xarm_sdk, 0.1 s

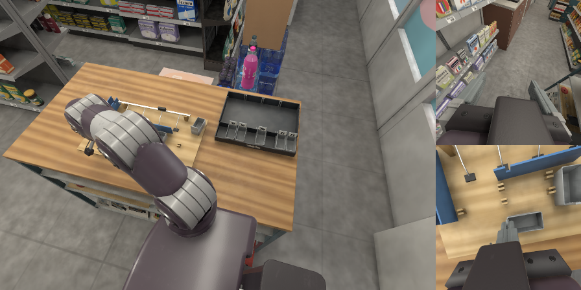R 504 -455 926, -2 -34 -94, -100 3 1, 3. L 338 411 1182, 85 18 -50, 21 -98 0, 94. Base. Head -75 58. Camera -40 -67 1713, 13 -51 -85, -97 -26 0
right.set_servo_cartesian([504.5, -455.3, 925.6, 179.5, -19.9, -91.7])
right.set_gripper_position(28)
left.set_servo_cartesian([337.7, 411.2, 1182.5, -179.6, -60.1, 11.8])
left.set_gripper_position(850)
base.move(0.0, 0.0, 0.0)
head.move(-75.1, 58.1)

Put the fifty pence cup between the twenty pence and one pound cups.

right.set_servo_cartesian([504.1, -454.7, 926.0, 179.5, -19.9, -91.7])
right.set_gripper_position(0)
